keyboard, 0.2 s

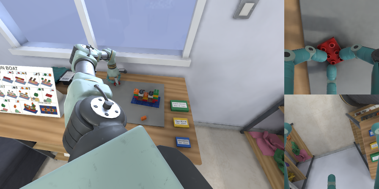R 425 229 -9, 0 100 0, -51 0 86, 142, tips 0 -82 147, 71 41 147, -71 41 147. L -211 596 698, 0 100 0, 45 0 -89, 24, tips 0 23 132, 14 -9 132, -17 -10 131. Base. Head 59 46. Camera 611, 0 72 69, 100 0 0

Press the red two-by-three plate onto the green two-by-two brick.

L> d1 r18 x16 index -1 1 1
